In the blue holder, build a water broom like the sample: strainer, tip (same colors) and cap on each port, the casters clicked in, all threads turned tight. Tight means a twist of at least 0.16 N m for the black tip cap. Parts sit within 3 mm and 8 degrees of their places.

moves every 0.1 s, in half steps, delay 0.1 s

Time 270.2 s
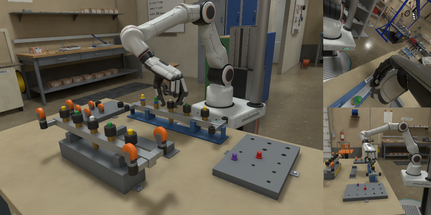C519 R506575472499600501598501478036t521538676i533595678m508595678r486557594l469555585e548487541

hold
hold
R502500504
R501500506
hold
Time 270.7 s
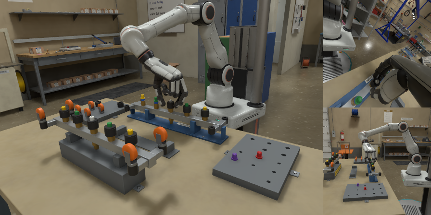C519 R506575473500600502597500478036t521538676i533595678m508595678r486557594l469555585e548487541

R501498503
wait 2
R502498501500502500500t500505500i500494500m501495500
R502498501500506500500
R501498503500508500500i500494500m500495500
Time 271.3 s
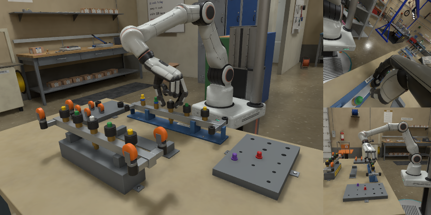C519 R506575473500600502597500477033t521539677i533594678m509594678r486557594l469555585e548487541

R501498503500508500500t500500499i500499499m500500499
R499500502499506502500t501505498i500497498m500497498r500500498l501500498
R498500503499510502500t501512497i499494498m500495498r500500496l501501496
R499498504498536499500t501512497i499493498m499494498r500500496
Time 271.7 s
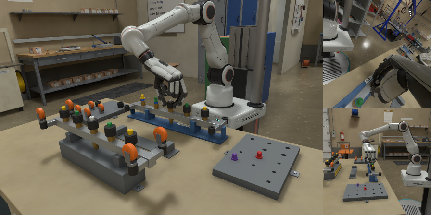C519 R506575473500600502596501471025t522544675i534590678m509591677r486557593l470556583e549487542

R501498506498562499500t501511497i499492498m499493498r500500496l501501496
R502498504499578502500t502512497r500500496l501501497
R502496504498584503500i498491498m500492498r500500496l501501497
R502496504498584503500r500501496l500501497
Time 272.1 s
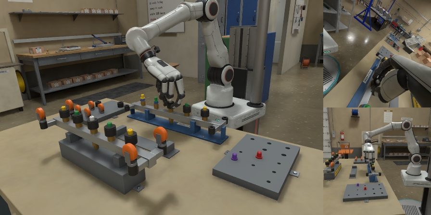C519 R506575473501600503572501430022t521546675i534589678m509590677r486557587l470557578e559481553

R501498506498580503500t502513497r500501496l500501497
R501498506496576502500
R502498504498572503500r499501496l500501497
R502498504498566503500
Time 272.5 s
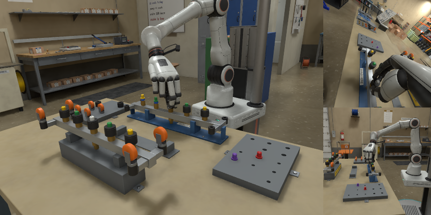C519 R506575473502600502527502404022t521546676i533589678m509589678r486558583l470558575e570478561

R503498502498560503500t501512497m500494498r499502498l500501498
R503498502499554504500
R503498502499548504500t501510497i499493498r500502499l500500499
R503498502499542502500m500495497r500502499
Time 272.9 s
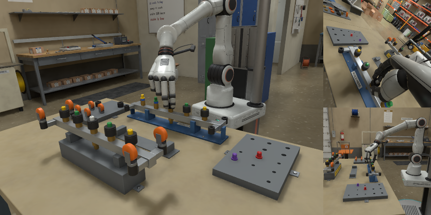C519 R507575473501600502481502402022t521546676i533589678m509590678r486559580l469560573e582478570

R501498503499538502500t501509497
R501500503501534503500t502509498i499494498m500495498
R503498502501532503500t502511497i499492498m500493498
R503498502502530501500t502513497
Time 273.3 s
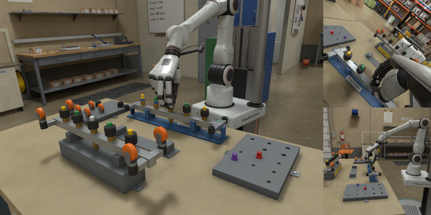C519 R507575473501600501450501413023t521546676i534589678m509590677r486561580l469559572e587478576

R502500501502530501500t502513496i498491497
R502500501502530501500
R502498501502528501500t502512497i498492498
R502498501500530500500
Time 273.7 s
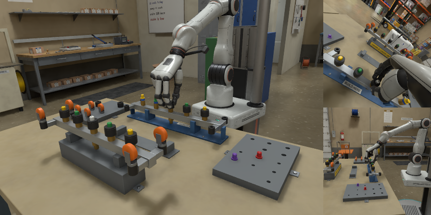C519 R507575473500600501433501425022t521546676i534589678m509590678r486561580l469559572e587478577

R502500501500532500500
R503500502502536501500
R502500501502542501500t502511497
R502500501502550501500t502510497m499494497
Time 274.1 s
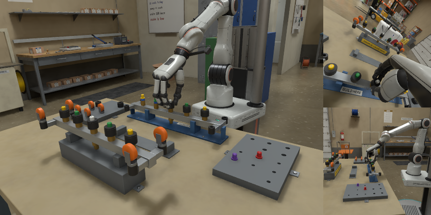C519 R507575473500600500415500448022t521546676i534589678m509590678r486561580l469559572e585478577

R502500501502558501500t502509498i499493498m499494498
R503500499503572499500
R501500498503584499500m500495498
R501500498503592499500
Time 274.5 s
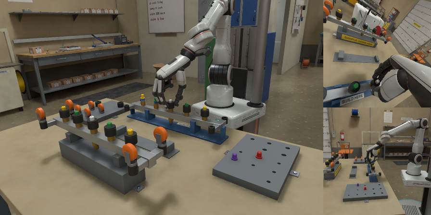C519 R507575472500600499401499486023t521546676i534589678m508590678r486561580l469559572e581478572

R501500498503594499500t502508498i499494498
R500500500504600498500m500496498
R500500500504604498500t501507498
R498500499504606498500t501508498
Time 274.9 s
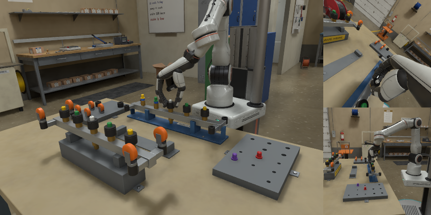C519 R507575472498600499422499563023t522545676i534589678m509589677r486561580l469559572e571481546

R498500499502606497500
R500500500501604496500t502510497m500496498
R500500500501606496500t502511497m500495498
R499500502501606496500t502512497i498492498m500494498
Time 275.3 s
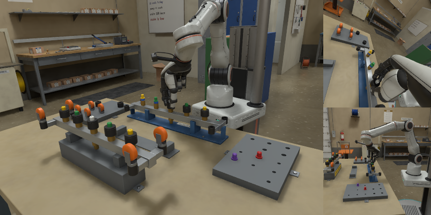C519 R506575472498600500491499600023t521545676i534589678m509589677r486561580l469559572e559489529

R499500502499606497500t502513497i498491498m500493498
R499500502499602497500
R499500502498598496500
R499500502497590498500t502511497i499493498m500495498
